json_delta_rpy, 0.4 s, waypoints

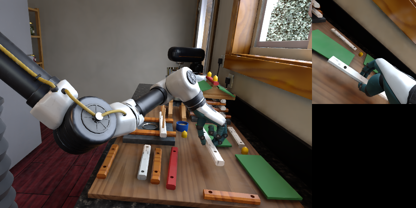R 466 -597 72, 1 -3 -100, 40 -92 3, 19, tips 15 30 124, 24 64 125, 7 64 125, -9 40 60, -21 39 54. Base. Camera -171 -662 366, 89 36 -28, 40 -92 6

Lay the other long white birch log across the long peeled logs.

{"arm": {"position": {"x": 13.7, "y": 67.2, "z": 78.7}, "rotation": {"roll": 0.1, "pitch": 0.0, "yaw": 0.0}, "grip": 0.04, "thumb": {"thumb_x": 2.3, "thumb_y": 21.8, "thumb_z": -7.9}, "index": {"index_x": -1.7, "index_y": -10.7, "index_z": -3.7}, "middle": {"middle_x": -0.7, "middle_y": -10.8, "middle_z": -4.7}, "ring": {"ring_x": 0.0, "ring_y": 1.0, "ring_z": -3.0}, "little": {"little_x": 0.0, "little_y": 1.0, "little_z": -2.0}}, "base": {"forward": 0.0, "left": -0.3, "turn_left": 0.0}}
